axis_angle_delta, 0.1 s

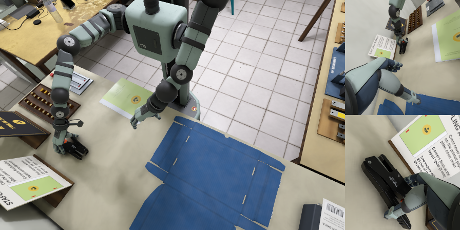R 703 -152 814, 0 -2 -100, 100 3 0, 81, tips 12 -10 103, 18 89 104, 3 90 105, -10 90 102. L 473 203 995, 0 0 -100, -64 77 0, 81, tips 12 10 103, 17 -89 104, 3 -89 105, -10 -90 103. Base. Camera 680 482 1606, -39 -28 -87, -48 87 -6

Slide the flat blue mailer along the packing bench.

right position: 0.0 0.0 2.1; gripper: 8.0; thumb: 0.0 0.0 0.0; index: 0.0 -0.1 0.0; middle: 0.0 0.0 0.0; ring: 0.0 0.0 0.0
left position: 0.0 0.0 0.0; rotation: 0.92 0.40 0.02 0.1; thumb: 0.0 0.0 0.0; index: 0.0 0.0 0.0; middle: 0.0 0.0 0.0; ring: 0.0 0.0 0.0
base: 0.0 0.0 0.0
